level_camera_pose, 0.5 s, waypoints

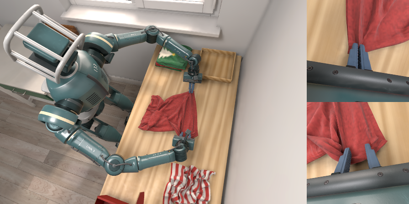R 42 1024 263, 19 76 62, 97 -4 -25, 33. L 98 1023 551, -10 87 -49, -98 0 21, 3. Base. Camera 1045, -13 89 43, 99 14 0
R511756316519576562597496475033 L525756388490587451402500521003 B500500500

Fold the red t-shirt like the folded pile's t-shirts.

R511751315522568570597495475033 L525755388490586450402500521003
